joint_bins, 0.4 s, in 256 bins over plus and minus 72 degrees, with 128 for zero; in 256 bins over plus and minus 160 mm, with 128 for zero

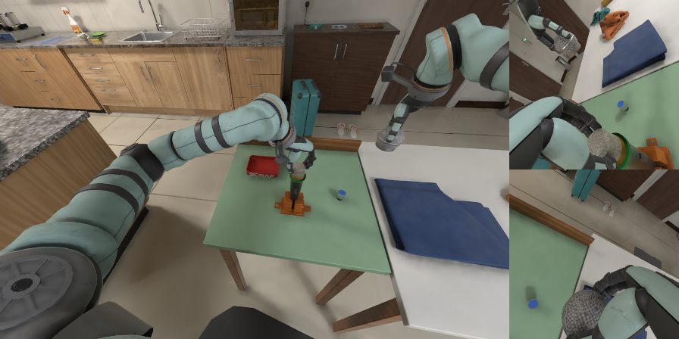R joints 110 36 -94 52 -105 94 -159, 633 -118 271, -40 9 -91, 89 -20 -41, 50, tips 14 7 105, 19 70 105, 3 70 105. L joints 65 47 -43 110 88 -89 50, 511 79 204, 0 0 -100, -73 68 0, 34, tips 12 -16 105, 18 -62 105, 4 -63 105. Torso joints 239. Base. Camera 141 34 584, 62 30 -73, 39 -92 -5

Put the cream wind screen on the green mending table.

128 128 128 128 128 128 128 111 128 128 128 128 128 128 128 128 128 127 128 128 128 127 129 127 45 129 123 127 128 130 127 128 126 127 128 128 128 128
